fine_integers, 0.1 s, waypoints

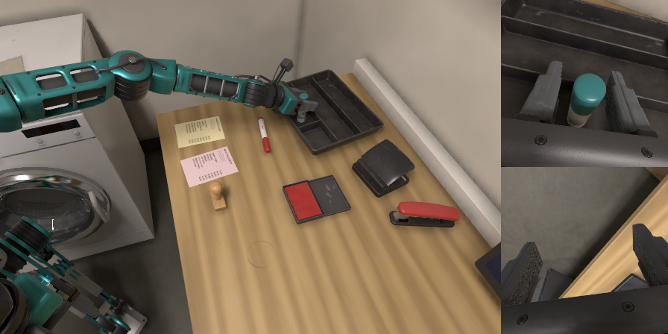R 406 58 256, 0 0 -100, 0 100 0, 94. L 445 844 74, 46 73 -50, 84 -54 0, 46. Camera 676 112 731, -31 53 -79, 88 48 -3
40561,5765,25624,0,-31413,2,9400,44455,84406,7404,-20838,-11369,-11924,4594

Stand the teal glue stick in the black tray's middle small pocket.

40564,5771,25631,0,-31415,2,9400,44456,84390,7517,-20851,-11339,-11933,8594
